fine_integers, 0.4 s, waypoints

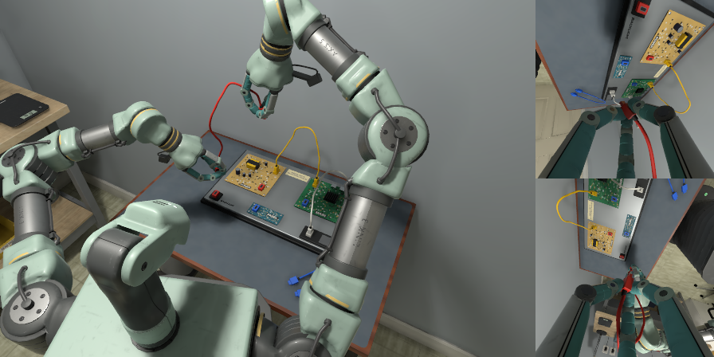R 499 -81 1303, 17 20 -96, -82 56 -3, 7, tips 0 -10 147, 6 11 146, -6 10 146. L 507 42 1079, 20 -60 -78, 92 38 -6, 6, tips 0 14 149, -3 -6 142, -12 -3 148. Base. Camera -158 -182 1744, 70 9 -71, 14 -99 1
49937,-8097,130305,-13525,25524,1410,652,0,-952,14657,634,1064,14617,-592,1029,14619,50679,4207,107933,14003,21344,-5603,628,0,1367,14895,-265,-647,14238,-1231,-333,14825,0,0,0

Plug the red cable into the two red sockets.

46575,-5639,136797,-19232,21151,3498,2544,0,2694,11597,-707,-1469,13092,595,-1863,13046,46807,2405,111570,16669,17745,-7585,2232,0,-2205,12486,-716,1515,13208,668,1778,13219,-6,-2,-2
